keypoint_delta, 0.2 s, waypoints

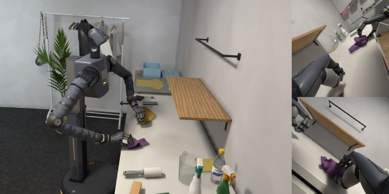R -66 905 1499, 73 66 15, 65 -75 13, 32, tips 16 26 124, 21 72 125, 4 74 125, -12 73 121, -27 75 109. L 1 884 1781, 21 92 -33, -50 39 77, 0, tips 11 -42 122, 21 -48 125, 3 -51 126, -13 -51 122, -27 -53 109. Base. Camera 1042, 2 35 94, 100 -6 0

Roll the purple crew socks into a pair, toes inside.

R500502499514483505486517499t502522493i500488498m500495499r500497500l500497500 L498500501501501501505497495t501500500i500501500m500502499r500500500 B500500500
